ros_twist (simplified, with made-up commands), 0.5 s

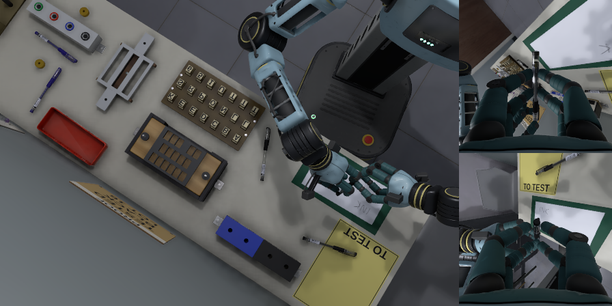R 448 -61 170, 11 66 -74, -2 -74 -67, 13, tips 18 -14 130, 19 15 131, -19 10 130, -19 -10 130. L 409 -15 124, -2 -74 -67, 72 45 -53, 4, tips 19 10 131, 19 -10 130, -19 -10 130, -19 10 131. Base. Camera 594 -286 1186, -10 -5 -99, -40 91 -1

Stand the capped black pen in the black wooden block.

right_twist: {linear: {x: -0.001, y: 0.001, z: -0.001}, angular: {x: 0.00, y: -0.14, z: -0.12}}
right_gripper: {position: 0.017}
right_thumb: {thumb_x: 0.000, thumb_y: -0.002, thumb_z: 0.002}
right_index: {index_x: 0.000, index_y: 0.000, index_z: 0.000}
right_middle: {middle_x: 0.000, middle_y: 0.004, middle_z: 0.002}
right_ring: {ring_x: 0.000, ring_y: -0.002, ring_z: 0.002}
left_twist: {linear: {x: -0.035, y: -0.033, z: 0.040}, angular: {x: 0.01, y: 0.57, z: 0.48}}
left_gripper: {position: 0.000}
left_thumb: {thumb_x: 0.000, thumb_y: 0.003, thumb_z: 0.000}
left_index: {index_x: 0.000, index_y: -0.004, index_z: 0.002}
left_middle: {middle_x: 0.000, middle_y: -0.002, middle_z: 0.002}
left_ring: {ring_x: 0.000, ring_y: 0.002, ring_z: 0.000}
cmd_vel: {linear: {x: 0.000, y: 0.000}, angular: {z: 0.000}}
